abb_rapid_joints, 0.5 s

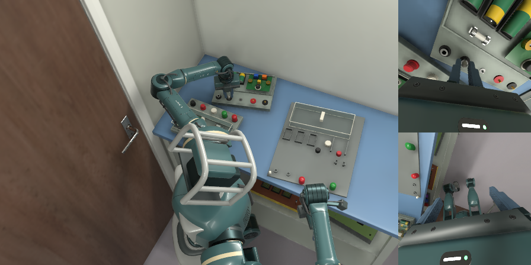R joints 116 38 -87 119 -63 96 -97, 334 -113 1103, 0 0 -100, 0 -100 0, 110. L joints 75 120 -91 102 -86 74 -115, 183 618 902, -1 0 -100, 99 -12 -1, 18. Torso joints 380. Base. Camera 93 -585 2477, -4 55 -84, 98 -15 -15
T_ROB_R: MoveAbsJ [116.4,38.5,-87.4,119.1,-62.5,96.0,-97.3], vmax, fine, tool0;
T_ROB_R: g_MoveTo 110.0;
T_ROB_L: MoveAbsJ [74.6,120.0,-91.4,102.3,-85.6,74.4,-115.3], vmax, fine, tool0;
T_ROB_L: g_MoveTo 17.5;
Set_torso [380.0];
Set_base [0.0,0.0,0.0];

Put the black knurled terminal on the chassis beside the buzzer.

T_ROB_R: MoveAbsJ [116.4,38.5,-87.5,119.1,-62.6,96.0,-97.3], vmax, fine, tool0;
T_ROB_L: MoveAbsJ [73.4,119.2,-85.5,106.5,-85.1,78.5,-106.6], vmax, fine, tool0;
T_ROB_L: g_MoveTo 32.5;
